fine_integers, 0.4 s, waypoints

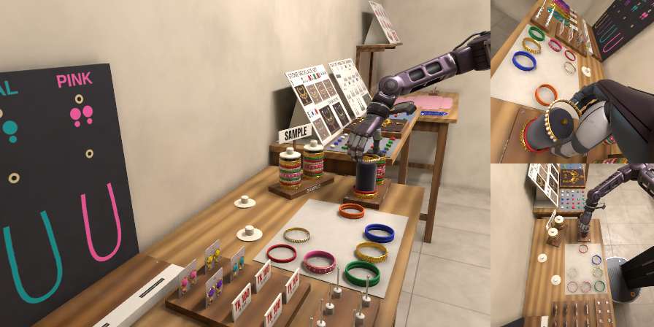R 399 -333 133, 0 0 -100, 57 82 0, 61, tips 13 3 105, 18 76 105, 3 76 105, -11 71 102, -23 72 92. Base. Camera 388 688 454, 33 -89 -32, -94 -34 -4
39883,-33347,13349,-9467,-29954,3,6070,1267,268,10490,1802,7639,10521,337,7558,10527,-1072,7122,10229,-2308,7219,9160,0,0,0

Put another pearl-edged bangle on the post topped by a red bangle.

39975,-33292,8179,-9568,-29967,-16,4677,1467,1369,10489,1769,6786,10537,340,7310,10517,-1078,7194,10228,-2307,7224,9158,2,-12,0
